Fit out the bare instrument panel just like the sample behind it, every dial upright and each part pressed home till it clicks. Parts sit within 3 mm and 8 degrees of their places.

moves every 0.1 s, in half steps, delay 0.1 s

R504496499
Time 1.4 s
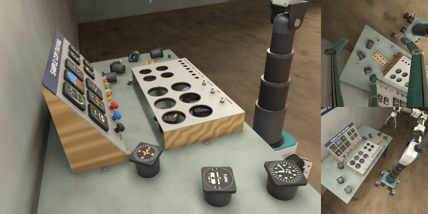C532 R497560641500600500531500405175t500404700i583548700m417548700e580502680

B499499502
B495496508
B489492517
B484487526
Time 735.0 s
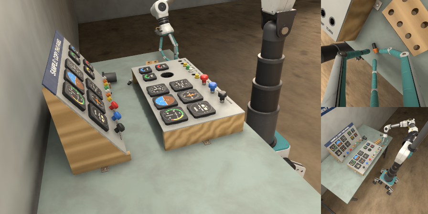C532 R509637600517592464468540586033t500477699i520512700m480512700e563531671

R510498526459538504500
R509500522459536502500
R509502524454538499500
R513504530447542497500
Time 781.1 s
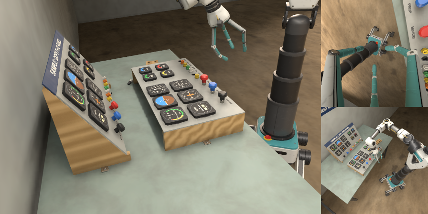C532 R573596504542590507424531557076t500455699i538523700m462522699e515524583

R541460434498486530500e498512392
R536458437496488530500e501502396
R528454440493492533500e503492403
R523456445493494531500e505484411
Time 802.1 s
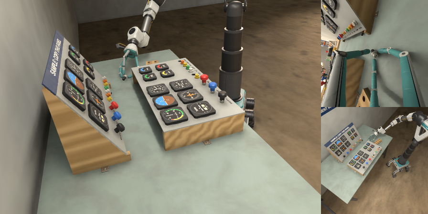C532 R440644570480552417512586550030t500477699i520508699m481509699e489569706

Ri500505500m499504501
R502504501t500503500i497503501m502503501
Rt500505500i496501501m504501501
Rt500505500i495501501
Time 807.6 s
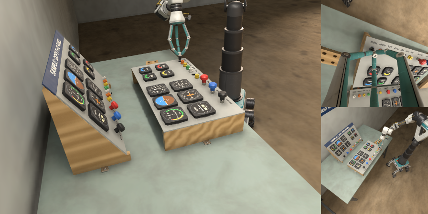C532 R516616565503595469509469405012t500487699i511504699m489504698e500583670

hold
hold
R502508501503504497500t500517494i476487489m523487489
R504518501507508496500t500518493i475487488m524486488
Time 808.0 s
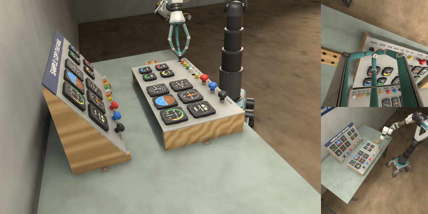C532 R516616565503595469509469405012t500487699i511504699m489504698e500583670

R504526501507508496500
R502530501i475486488
R501536502
R502540501m525486488
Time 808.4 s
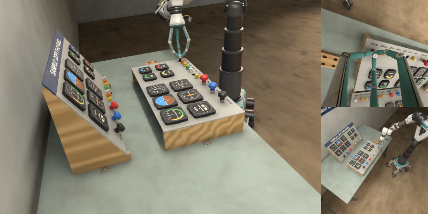C532 R516621566504596473505472404011t500487699i511504699m489504698e501584670

R502542501
R502538501
R502536501
Rt500518493i475487488m524487489
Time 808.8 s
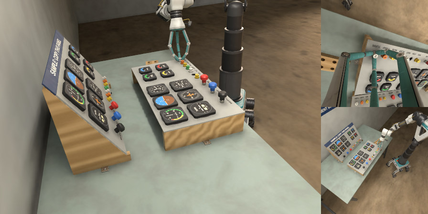C532 R516624566503596472505471404011t500489697i511505699m489506698e502585672

R503522497
R503510497
R503496495
R503488497
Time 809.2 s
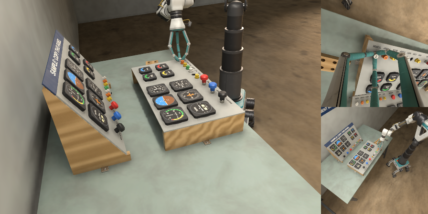C532 R516624566503596472505472404010t500491696i511506698m489507698e502585672

R503486497
hold
hold
hold
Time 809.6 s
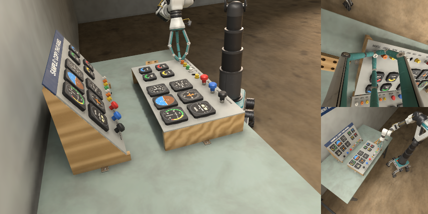C532 R516624566504596473505473404009t500491696i511505699m489505698e502584671

R502492501t500512496i480491492m519491492
R502494501t500504499i493497498m506497498
Rt500499500i501500500m499500500
R502490501t500499500i501501500m499501500
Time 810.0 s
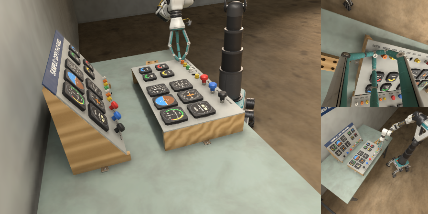C532 R516623566504596473505473404011t500490696i512505699m488505699e502584671

R502470501t500498500i501501500m499501500
R504448501t500499499i501501499m499501499
R504432501e474476483
R504428501t500496501i503503500m497502500e460462485
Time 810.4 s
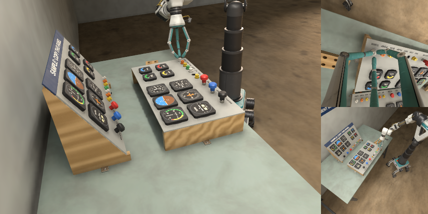C532 R516617566504596472505472404015t500488696i514506698m487506698e500583669

R503430503t500489503i508506501m492506501e448448486
R503432503t500483503i512508501m488508501e449444488
R501452504t500481502i515509501m485509501e461458495
R502472501t500481500i515509500m485509500
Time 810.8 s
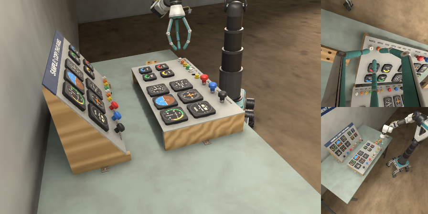C532 R516607566503596472505472404048t500469699i527514700m474515699e493575666

Rt500482500i515509500m485509500
Rt500483500i515509500m485509500
Rt500483500i515509500m485509500
Rt500484500i515509500m485509500
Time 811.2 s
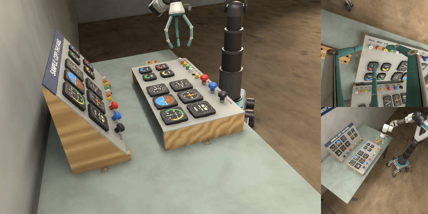C532 R516606566504596473505472404095t500445699i547526700m454526699e492574666

Rt500484500i514509500m485509500
Rt500484500i514509500m485509500 B505503500
Rt500484500i514508500m486508500 B515511500
Rt500484500i515508500m486508500 B528520500
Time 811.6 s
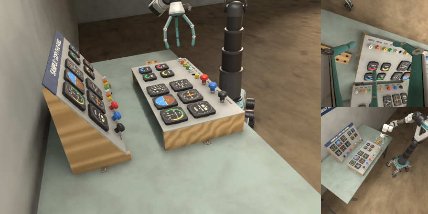C532 R516605564504596472505472404140t500422700i566538700m434538700e493574663

Rt500484500i515508499m486508500 B535525500
Rt500488500i511507499m489507500 B535524500
Rt500494500 B526518500
Rm498501500 B512508500
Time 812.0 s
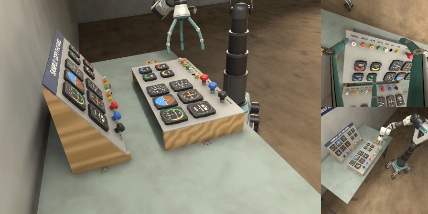C532 R523606546503596473505473404175t500405699i582547699m418548700e498574646

hold
hold
hold
hold
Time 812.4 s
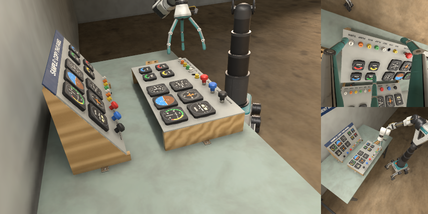C532 R521606547504596472505472404175t500405700i582548699m418547700e497574647

hold
hold
hold
hold
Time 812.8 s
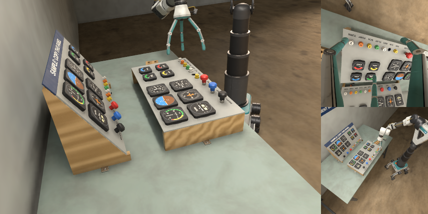C532 R522606546504596473505472404175t500405700i582548699m418547700e497574646

hold
hold
R489482505498486509500e469464509
R475466507499472517500e451442512
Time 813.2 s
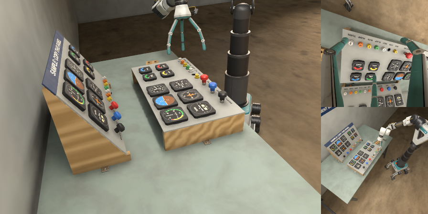C532 R522605546503596473506472404175t500405700i582548699m418547700e497573647

R460462507498454530500e446432514
R451468504498442536500
R448480501498434542500
R445486497496432545500
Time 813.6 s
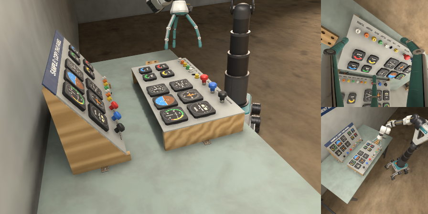C532 R514600547494596471538475411175t500405700i582548699m418547700e489563648

R447492497496430545500
R447496497496430545500
R447498497496430545500
R447498497496430545500e477468550
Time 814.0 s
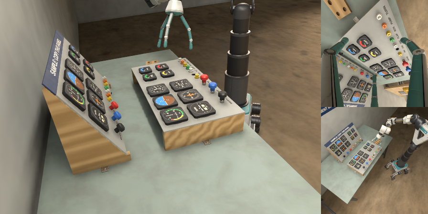C532 R503599546483592464574488434175t500405700i582548699m418547700e484556654

R447498497499430546500e479468550
R446498495499430546500e481466549
R446498495501430548500
R446500495504432549500
